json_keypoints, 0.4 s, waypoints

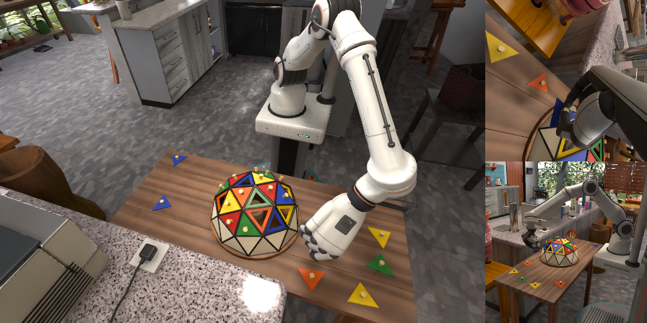R 617 224 136, -33 -40 -85, 94 -20 -27, 1, tips 24 50 155, 26 80 157, 9 63 92, -15 59 82, -31 59 74. Base. Camera 1008 186 789, -65 -29 -70, -36 93 -4
{"arm": {"points": [656.5, 272.9, 238.6, 607.1, 226.4, 139.0, 626.4, 222.3, 133.5], "thumb": [24.4, 49.6, 154.6], "index": [26.2, 80.0, 157.0], "middle": [9.4, 62.8, 91.6], "ring": [-14.5, 59.4, 81.7], "little": [-30.9, 58.8, 73.8]}, "base": [0.0, 0.0, 0.000]}

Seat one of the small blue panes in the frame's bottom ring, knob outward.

{"arm": {"points": [672.5, 249.4, 240.0, 616.3, 191.1, 150.9, 633.3, 194.0, 140.6], "thumb": [25.1, 52.4, 153.1], "index": [26.7, 76.7, 155.5], "middle": [9.3, 62.4, 92.4], "ring": [-14.8, 59.8, 81.5], "little": [-30.3, 58.8, 73.7]}, "base": [-0.1, 0.0, 0.000]}
